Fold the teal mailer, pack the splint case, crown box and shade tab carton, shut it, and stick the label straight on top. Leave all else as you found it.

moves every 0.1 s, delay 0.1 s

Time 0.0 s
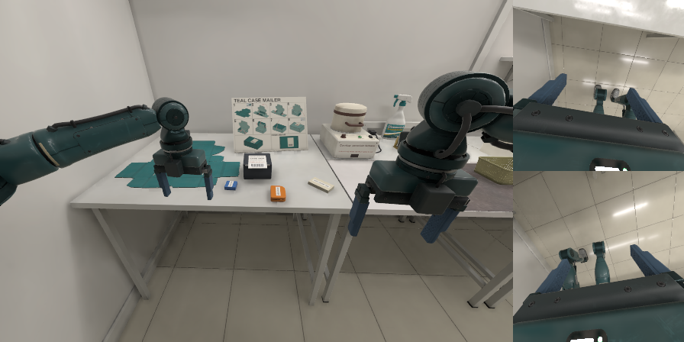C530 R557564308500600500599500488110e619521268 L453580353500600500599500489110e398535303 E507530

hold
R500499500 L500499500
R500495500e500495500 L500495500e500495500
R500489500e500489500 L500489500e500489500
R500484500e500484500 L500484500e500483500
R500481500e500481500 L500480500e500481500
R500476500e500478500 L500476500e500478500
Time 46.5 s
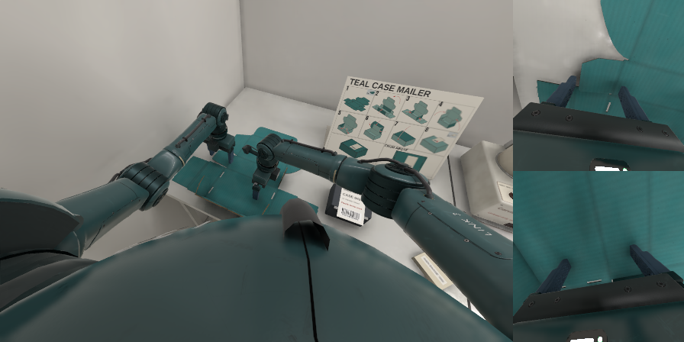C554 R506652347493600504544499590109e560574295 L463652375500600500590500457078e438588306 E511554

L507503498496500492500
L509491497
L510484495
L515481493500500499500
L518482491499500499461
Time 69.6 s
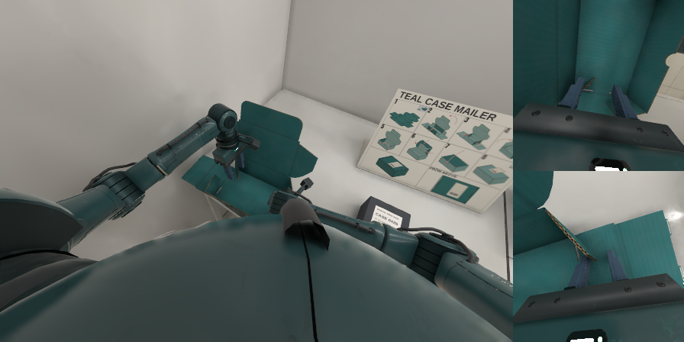C554 R529650324524588542584502446036e583595270 L481636348509599490447496415051e424589300 E511554

R500507496
R500500496
R500493496
R500493499
hold
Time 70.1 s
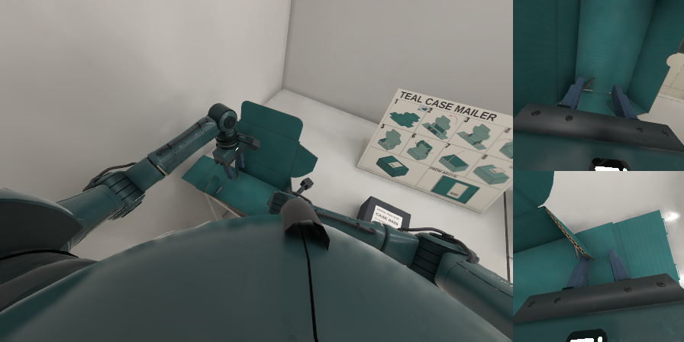C554 R529648322525587541585501447036e583595270 L481636348509599490447496415051e424589300 E511554

hold
hold
R513487491499500501514 L500490492502498501539
R527477481496500503500 L502482484504497502540
R539482476490499509500e550483480 L504499481505498502540
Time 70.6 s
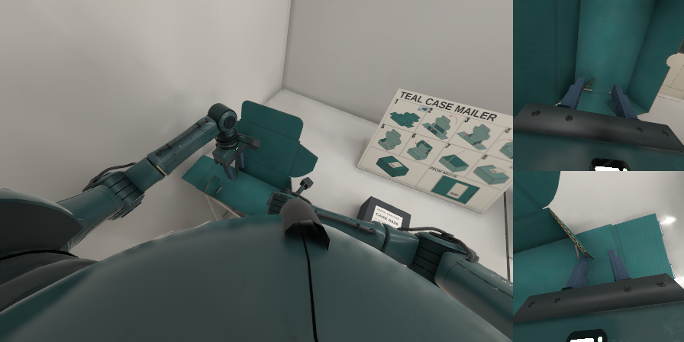C554 R533644320525587541585500447047e590593267 L481633345508599492448497414058e422590298 E511554

R543496476483497515500e555477474 L504528484503498502537
R545503478479497519500e555472469 L502548489501499501500
R541503480479497519500 L502550494
R526501487487498512500 L501539497
R510501495495499505500 L500524499
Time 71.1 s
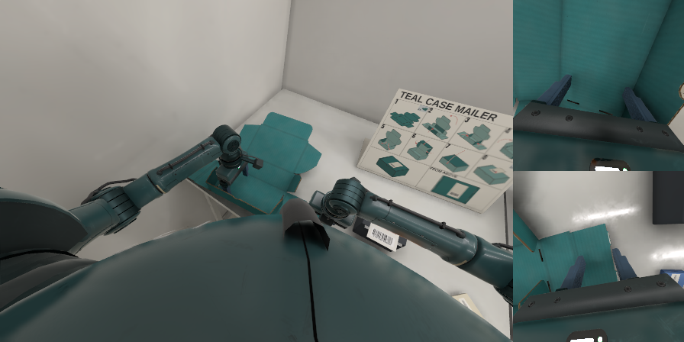C554 R554642309499599514586508450050e613581255 L482650339506600496450499413100e423595292 E511554

R501501499 L499511501
L501503501
L507502505
R500503500 L515502510
R500514500 L520502512
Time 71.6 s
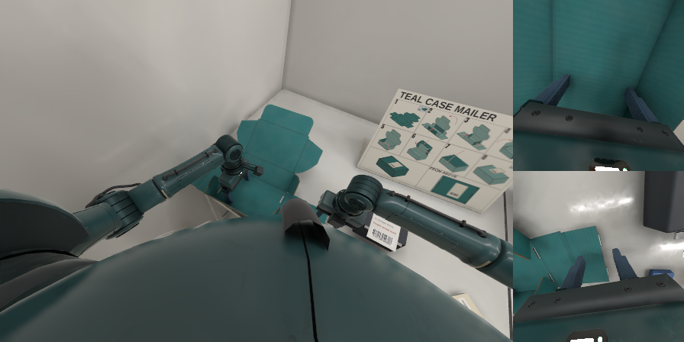C554 R555642308497599512586509450050e614581254 L483653340506600496450500413100e424596293 E511554

R500525500 L519502512
R500526500 L512502508
R500520501
R499511500
hold
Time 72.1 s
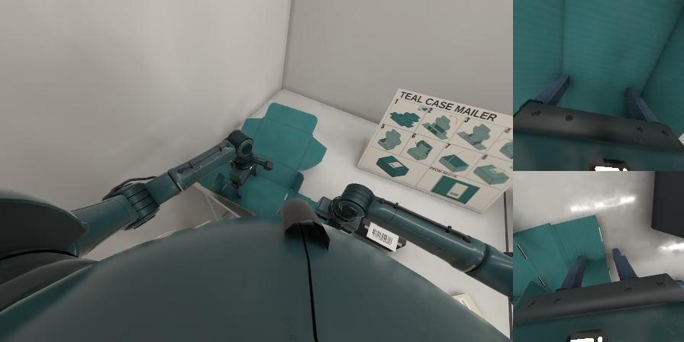C554 R555652308497599512586508450050e611585253 L490653345506600496450500413100e432595296 E511554

R500503500
hold
L500503500
L500506500
R498502500 L500510500
R490502501
R482501502500499501500
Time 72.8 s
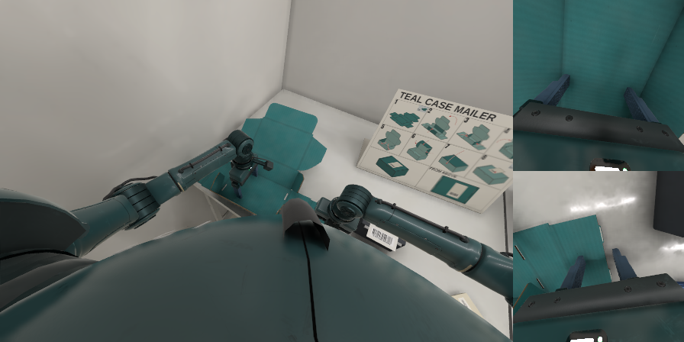C554 R555652309498599512586508450051e610585254 L490654345506600496450500413100e432595297 E511554

R482498502
R490495502
R493489503498500497500
R490484505496500493500
R486480507494500490500
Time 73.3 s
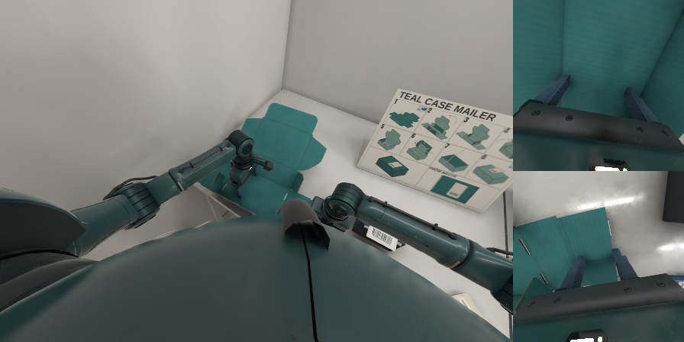C554 R550650309502600509587503451052e606587260 L490653345505600497450500414100e432595297 E511554

R483478510492500488500
R480479512492499487500
R481482511493499488467e468496535
R501488500498499497500
R525495487504500507500
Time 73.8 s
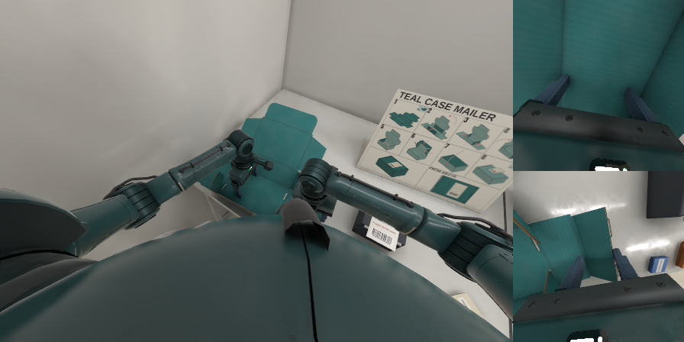C554 R544639312525597496584476452046e594586274 L490654345505600496450500414100e432595297 E511554

R541506479507500513500
R541516479507500513500
R533529484505500510500
R523535490504500507500
R512525495502500504500
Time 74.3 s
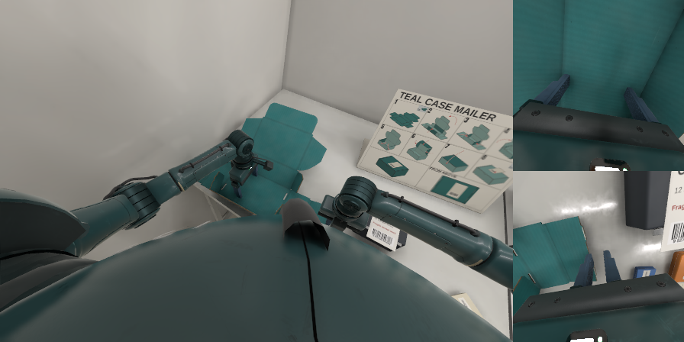C554 R561647303507600506587497451020e615582251 L490654345505600496450500414100e432595297 E511554

R504510499
hold
hold
R492503504500501500500
R484504508500501501500
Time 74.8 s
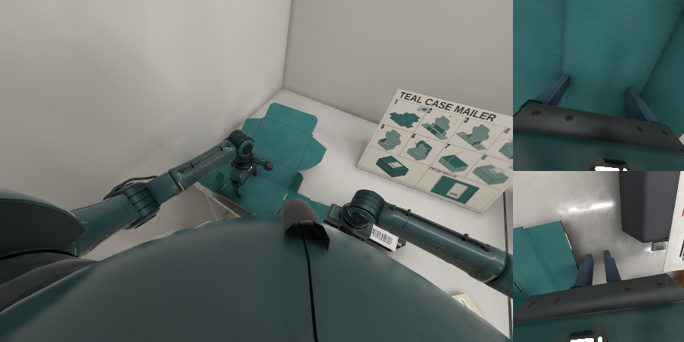C554 R563651302505600508587500451020e615582250 L490654345505600496450500414100e432595297 E511554

R480500510503501507500
R481493512508501513530e505497494
R474490516511500519500e507496490
R467489520513500521500e503500491
R463483522516501519500
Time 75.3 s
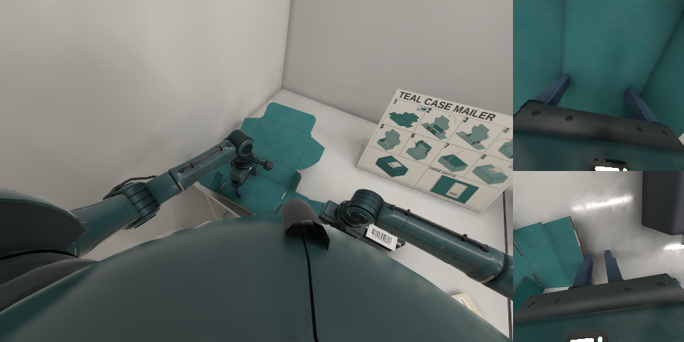C554 R555649307487598517585520451030e616581248 L489654346505600497450500413099e432595298 E511554

R466480520517504512500
R474471517518506508500
R473470518518506506500 L500510498
R467475522516507503500
R464481524514507501491
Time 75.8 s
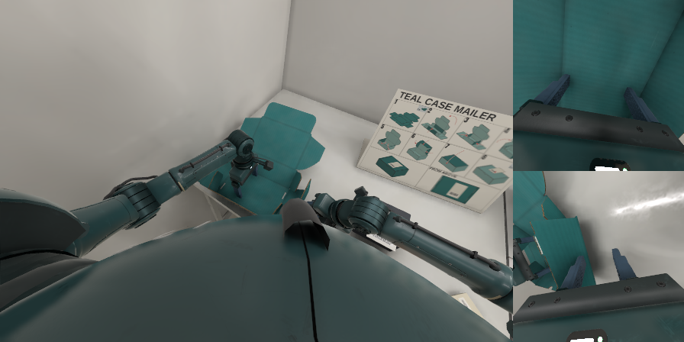C554 R539636316472583548575550457049e611588245 L490654345505600497450500413100e432595297 E511554

R471490520509504500500
R486495513501501499500
R512489501490497495500e508486519
R534477493480494490500
R537466499473492487500
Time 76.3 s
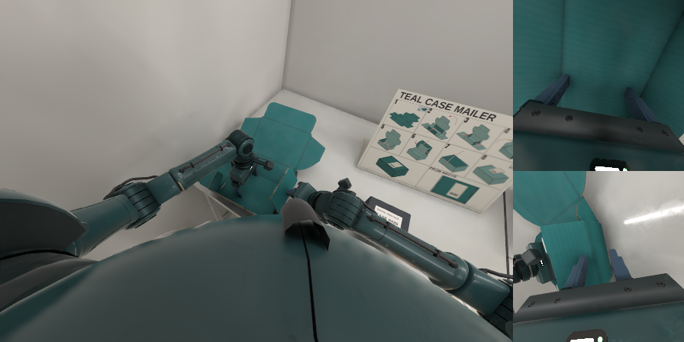C554 R531630322476581553574550456040e606591251 L490653345505600497450500413100e432595297 E511554

R525463511471492487500
R504473529474494490500
R486490539480496493500
R481514535486498495500
R486534524492499497500
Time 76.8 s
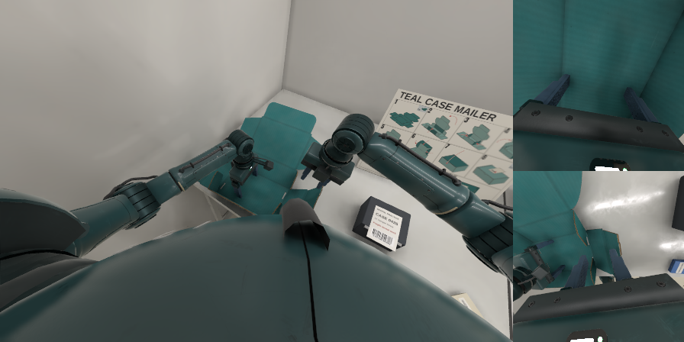C554 R539617330490599512586515451040e599579276 L490653345505600497450500413100e432595297 E511554

R493550513
R495553507499500500500
R491538507
R484517512e484501508
R476502514502500502500
